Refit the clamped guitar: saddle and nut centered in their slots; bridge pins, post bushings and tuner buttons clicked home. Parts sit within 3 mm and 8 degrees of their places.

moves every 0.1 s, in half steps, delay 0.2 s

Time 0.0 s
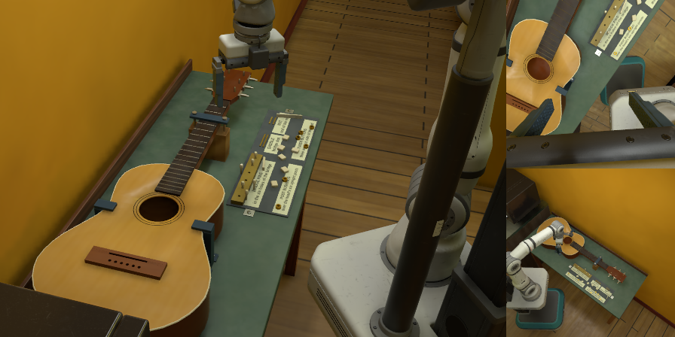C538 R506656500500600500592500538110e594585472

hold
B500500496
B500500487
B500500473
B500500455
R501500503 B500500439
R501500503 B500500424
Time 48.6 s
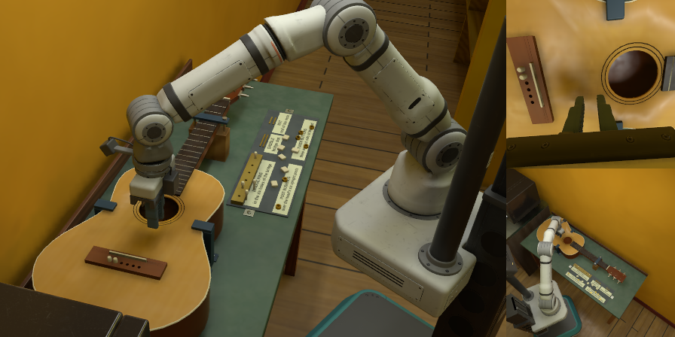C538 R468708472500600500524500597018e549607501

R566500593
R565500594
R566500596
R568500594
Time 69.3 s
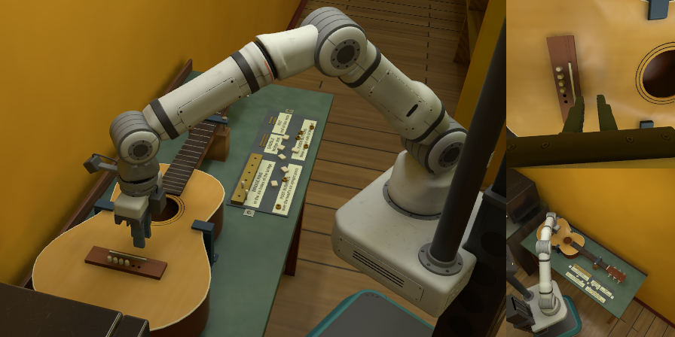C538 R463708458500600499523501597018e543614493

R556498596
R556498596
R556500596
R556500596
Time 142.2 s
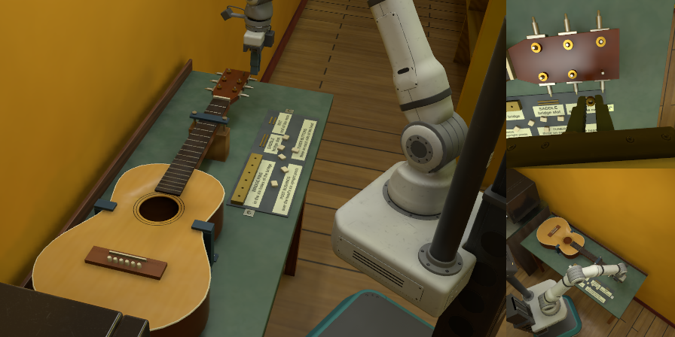C538 R506707626501600499524501597012e564608566

hold
hold
hold
hold
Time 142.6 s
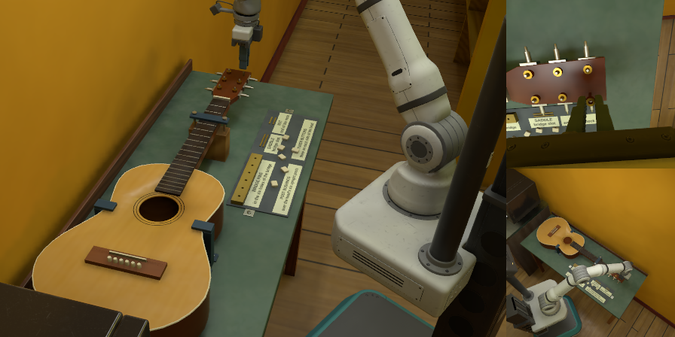C538 R502708630500600499524501597012e562611568

R500508500
R500518500
R500522500
R500520500
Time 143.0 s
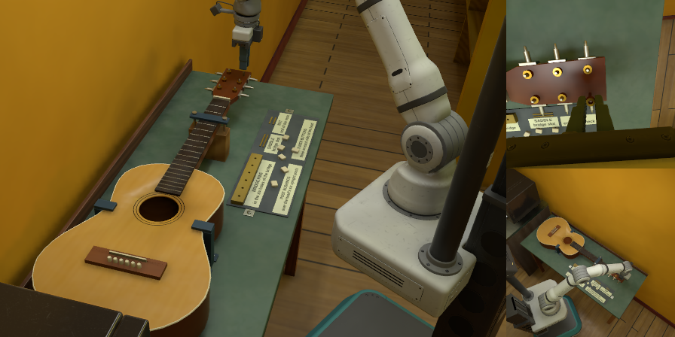C538 R503709629500600499524501597012e562611569

R500520500
R500522500
R500514500
hold
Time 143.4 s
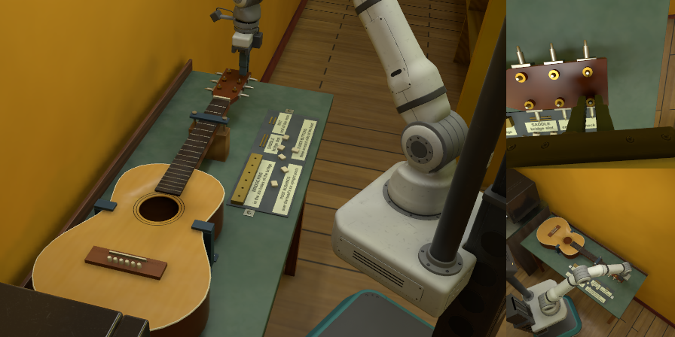C538 R503714629500600499524501597012e561612570

hold
R500504500500500500510
R500504500500500500509
hold
hold
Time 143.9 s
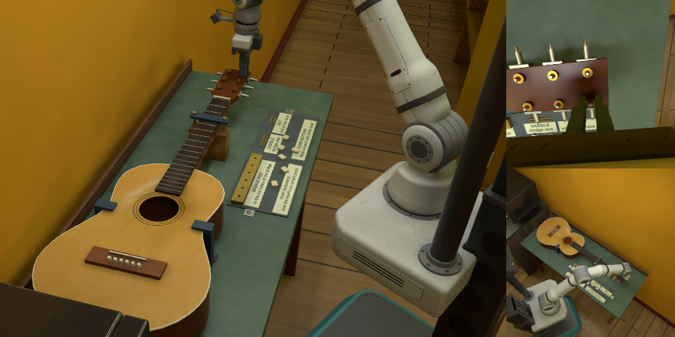C538 R503714629500600499524501597017e561612570

R500496500
R500490500
R500488500
R500486500
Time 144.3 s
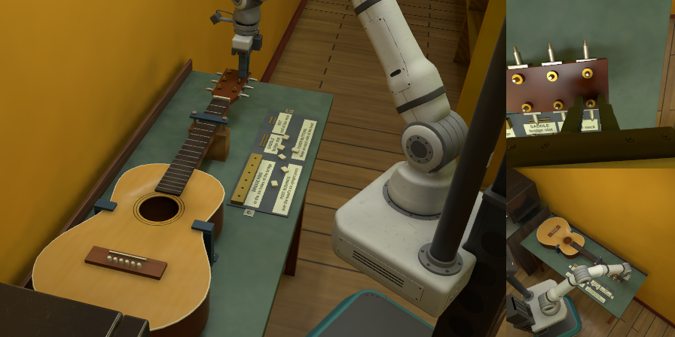C538 R503714629500600499524501597021e561612570

R500488500
hold
hold
R502500499500500500488
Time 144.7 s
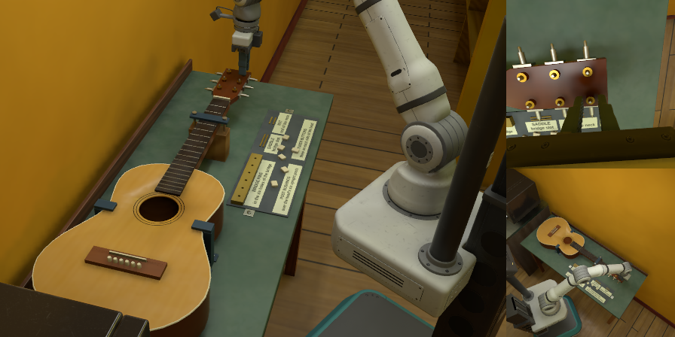C538 R503712629500600499524501597021e561612569

hold
R500500500
hold
hold
hold
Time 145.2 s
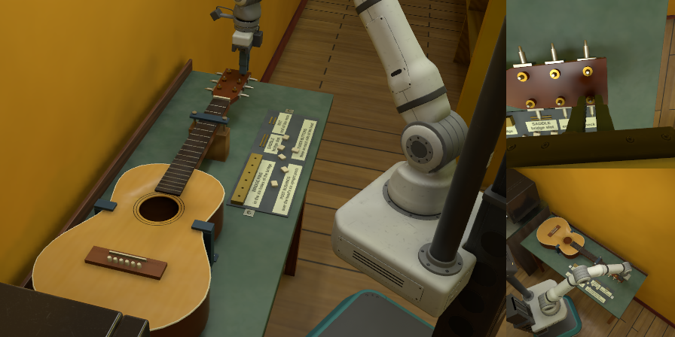C538 R503712629500600499524501597008e561612569

hold
R500508500
R500516500
R502522499
R502528499
R502536499
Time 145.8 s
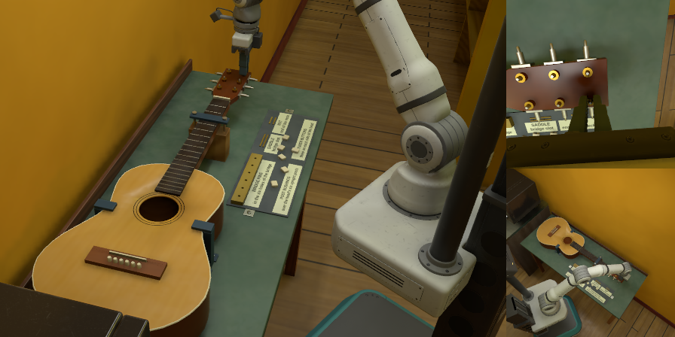C538 R503713629500600500524500597008e561612569

R502544499
hold
hold
R502528499
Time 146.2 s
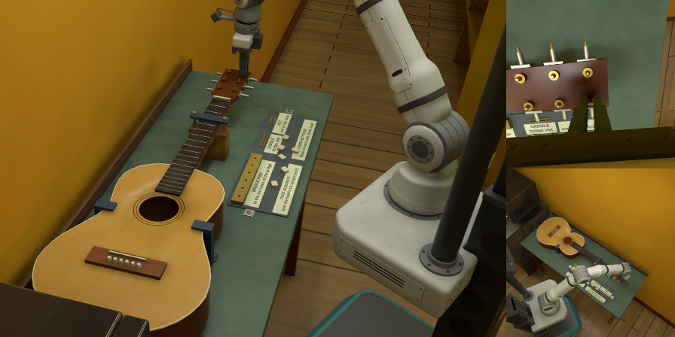C538 R502713629499600501524500597008e561612570

R503510500
R503494500
R502478499
R508470491500502500500
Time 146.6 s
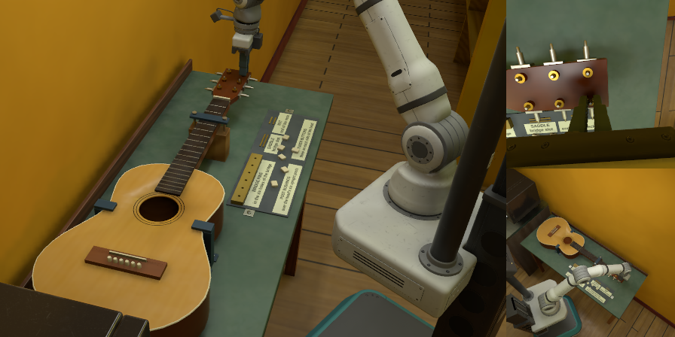C538 R503713629500600500524500597008e561612569

R518474478500502500521
R538486454500504500500
R555494431500508500500
R566502416500510500500
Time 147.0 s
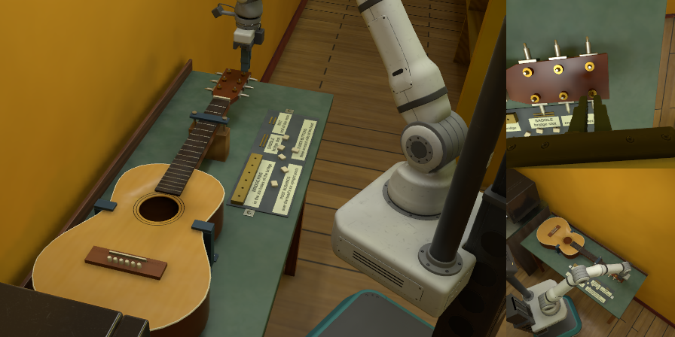C538 R505708627500600499525501597015e565607565

R568512415500510500500
R563532422500510500500
R558550425499510498500
R553566432499510498500
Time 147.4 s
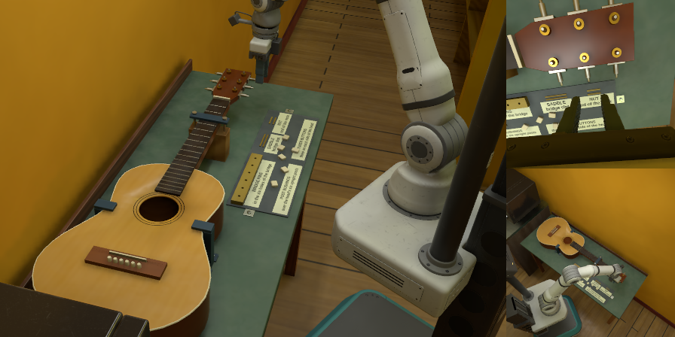C538 R518710610500600500531500595029e574598554

R550576437499508498500
R545578444500508500500
R540576450500508500500
R526570469
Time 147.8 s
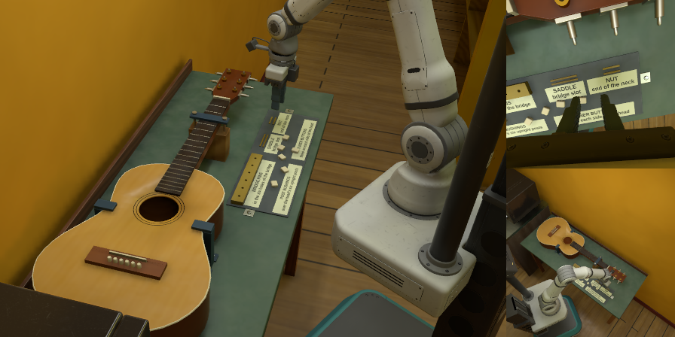C538 R529723597500600500537500593029e575596552

R513560484
R502546496
R502532499
R500516500
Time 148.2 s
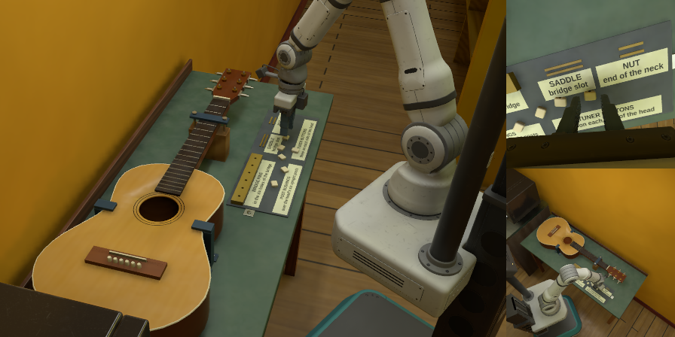C538 R534737591500600500540500592029e570600556

hold
hold
hold
hold
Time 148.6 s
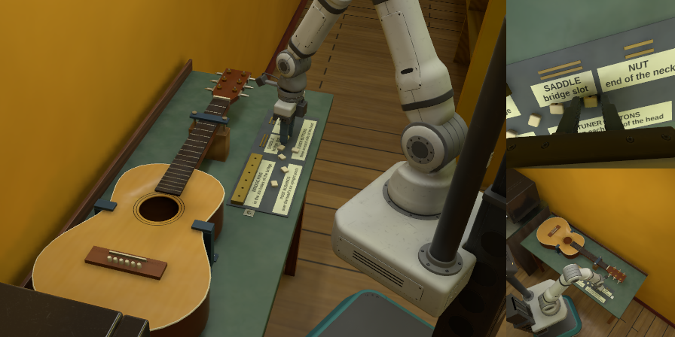C538 R534740591500600500540500592029e569601557

R500500500500500500471
hold
hold
hold
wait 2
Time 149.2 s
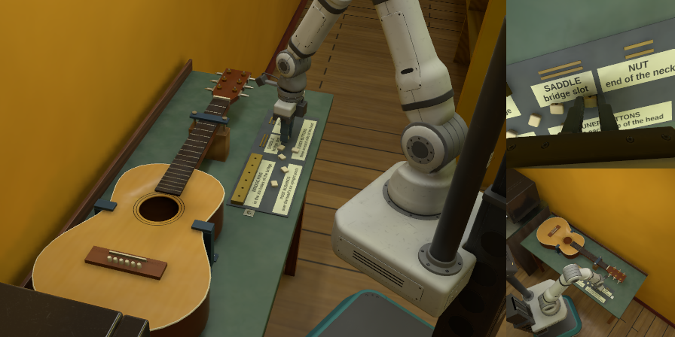C538 R534740591500600500540500592019e569601557

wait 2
R498484501
R495466504
R483440511500498500500
R468422518498494501500
R456412525498490501500
